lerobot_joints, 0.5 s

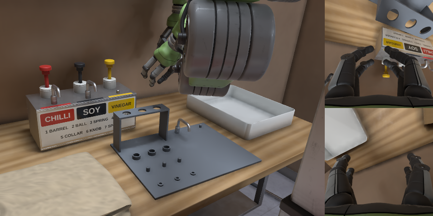R joints 3 73 12 4 146 108 75, 718 -233 257, 0 0 -100, 39 92 0, 126, tips 18 -74 147, 18 74 147, -18 74 147, -18 -74 147. L joints -36 -30 80 59 6 -103 -9, 519 12 217, 55 13 -82, -26 96 -3, 23, tips 19 20 147, 18 -19 147, -18 -19 146, -18 19 146. Torso joints 820. Base. Camera -247 537 501, 74 -55 -39, -57 -82 6
{"right_j1.pos": 3.2, "right_j2.pos": 72.6, "right_j3.pos": 11.6, "right_j4.pos": 4.5, "right_j5.pos": 145.8, "right_j6.pos": 107.5, "right_j7.pos": 75.2, "right_grip.pos": 100, "right_thumb_x.pos": 18.4, "right_thumb_y.pos": -73.8, "right_thumb_z.pos": 146.7, "right_index_x.pos": 18.4, "right_index_y.pos": 73.7, "right_index_z.pos": 146.7, "right_middle_x.pos": -18.4, "right_middle_y.pos": 73.7, "right_middle_z.pos": 146.7, "right_ring_x.pos": -18.4, "right_ring_y.pos": -73.7, "right_ring_z.pos": 146.7, "left_j1.pos": -36.2, "left_j2.pos": -30.2, "left_j3.pos": 80.0, "left_j4.pos": 59.3, "left_j5.pos": 6.4, "left_j6.pos": -102.6, "left_j7.pos": -9.2, "left_grip.pos": 18, "left_thumb_x.pos": 18.8, "left_thumb_y.pos": 19.8, "left_thumb_z.pos": 146.5, "left_index_x.pos": 18.4, "left_index_y.pos": -19.4, "left_index_z.pos": 146.9, "left_middle_x.pos": -18.4, "left_middle_y.pos": -19.2, "left_middle_z.pos": 146.2, "left_ring_x.pos": -18.4, "left_ring_y.pos": 19.1, "left_ring_z.pos": 146.3, "t1.pos": 819.7, "forward.pos": 0.0, "left.pos": 0.0, "turn_left.pos": 0.0}

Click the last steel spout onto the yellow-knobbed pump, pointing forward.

{"right_j1.pos": 3.2, "right_j2.pos": 72.6, "right_j3.pos": 11.6, "right_j4.pos": 4.5, "right_j5.pos": 145.9, "right_j6.pos": 107.5, "right_j7.pos": 75.2, "right_grip.pos": 100, "right_thumb_x.pos": 18.4, "right_thumb_y.pos": -73.8, "right_thumb_z.pos": 146.7, "right_index_x.pos": 18.4, "right_index_y.pos": 73.6, "right_index_z.pos": 146.7, "right_middle_x.pos": -18.4, "right_middle_y.pos": 73.6, "right_middle_z.pos": 146.7, "right_ring_x.pos": -18.4, "right_ring_y.pos": -73.6, "right_ring_z.pos": 146.7, "left_j1.pos": -49.1, "left_j2.pos": -23.0, "left_j3.pos": 69.0, "left_j4.pos": 50.5, "left_j5.pos": -3.3, "left_j6.pos": -94.5, "left_j7.pos": 4.0, "left_grip.pos": 18, "left_thumb_x.pos": 18.8, "left_thumb_y.pos": 19.9, "left_thumb_z.pos": 146.5, "left_index_x.pos": 18.4, "left_index_y.pos": -19.6, "left_index_z.pos": 146.1, "left_middle_x.pos": -18.4, "left_middle_y.pos": -19.0, "left_middle_z.pos": 146.3, "left_ring_x.pos": -18.4, "left_ring_y.pos": 18.8, "left_ring_z.pos": 146.4, "t1.pos": 819.7, "forward.pos": 0.0, "left.pos": 0.0, "turn_left.pos": 0.0}
